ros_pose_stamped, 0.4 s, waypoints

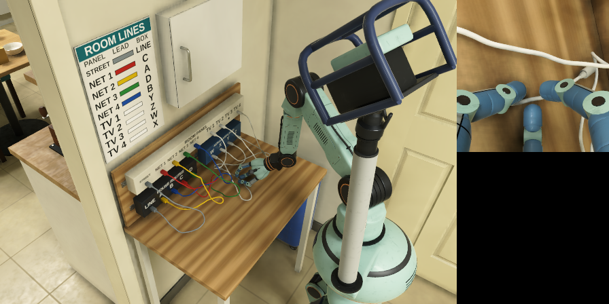R 511 -95 20, 69 32 -65, 63 -69 34, 16, tips 0 -16 146, 14 8 147, -14 8 146. Base. Camera -186 913 1200, 46 -61 -64, -80 -60 -1
pose: {position: {x: 0.5114, y: -0.0954, z: 0.0196}, orientation: {x: 0.818, y: 0.391, z: 0.421, w: 0.008}}
gripper: {position: 0.0156}
thumb: {thumb_x: 0.0000, thumb_y: -0.0158, thumb_z: 0.1463}
index: {index_x: 0.0137, index_y: 0.0079, index_z: 0.1468}
middle: {middle_x: -0.0137, middle_y: 0.0078, middle_z: 0.1464}
base: {forward: 0.0000, left: 0.0000, turn_left: 0.000}

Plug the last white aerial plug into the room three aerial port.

pose: {position: {x: 0.5113, y: -0.0954, z: 0.0160}, orientation: {x: 0.821, y: 0.387, z: 0.421, w: 0.010}}
gripper: {position: 0.0103}
thumb: {thumb_x: 0.0000, thumb_y: -0.0113, thumb_z: 0.1470}
index: {index_x: 0.0087, index_y: 0.0049, index_z: 0.1468}
middle: {middle_x: -0.0098, middle_y: 0.0053, middle_z: 0.1470}
base: {forward: 0.0006, left: 0.0000, turn_left: 0.000}
